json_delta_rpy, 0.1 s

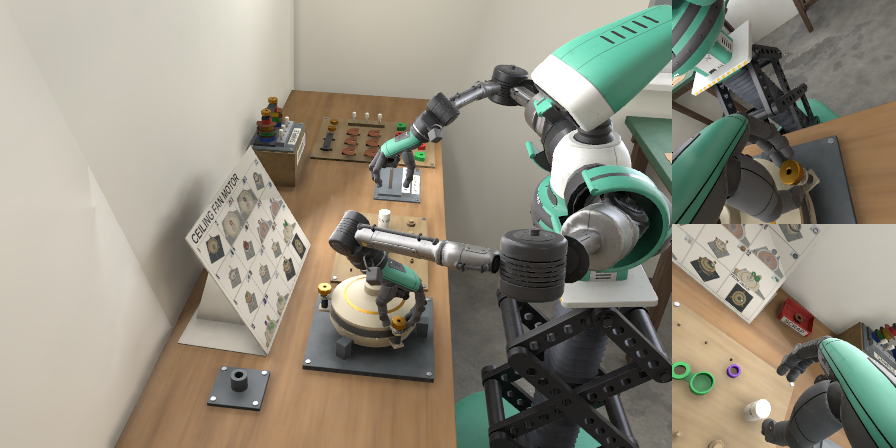R 443 -209 151, 0 1 -100, 100 1 0, 51, tips 15 14 124, 23 80 125, 6 80 125, -10 40 66, -22 39 60. L 413 274 107, 0 2 -100, 94 33 1, 32, tips 15 -23 124, 23 -70 126, 6 -68 126, -10 -42 57, -22 -41 52. Base. Camera 455 1283 926, 7 -85 -52, -99 -10 3

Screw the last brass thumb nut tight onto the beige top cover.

{"right": {"grip": 0.53}, "left": {"position": {"x": -0.4, "y": 0.1, "z": 0.2}, "rotation": {"roll": 0.0, "pitch": -0.1, "yaw": 12.0}, "grip": 0.36, "index": {"index_x": 0.4, "index_y": 1.2, "index_z": 0.1}, "little": {"little_x": 0.4, "little_y": 1.8, "little_z": 1.1}}}
